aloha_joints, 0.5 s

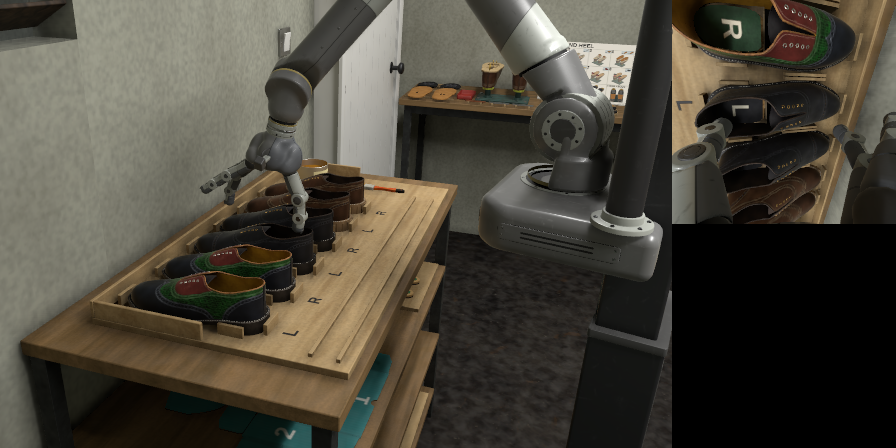R joints 2 34 17 108 -29 32 9, 637 121 139, 23 5 -97, 95 19 24, 141, tips 0 -84 177, 30 125 157, 0 80 179, -30 125 157. Torso joints 853. Base. Camera -135 1151 641, 46 -80 -39, -86 -50 2
[0.038, 0.586, 0.304, 1.882, -0.508, 0.553, 0.162, 0.92, 0.000, -0.084, 0.177, 0.030, 0.125, 0.157, 0.000, 0.080, 0.179, -0.030, 0.125, 0.157, 0.853, 0.000, 0.000, 0.000]

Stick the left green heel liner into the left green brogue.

[0.001, 0.637, 0.258, 1.910, -0.516, 0.451, 0.229, 0.92, 0.000, -0.083, 0.176, 0.030, 0.120, 0.160, 0.000, 0.081, 0.178, -0.030, 0.123, 0.159, 0.853, 0.000, 0.000, 0.000]
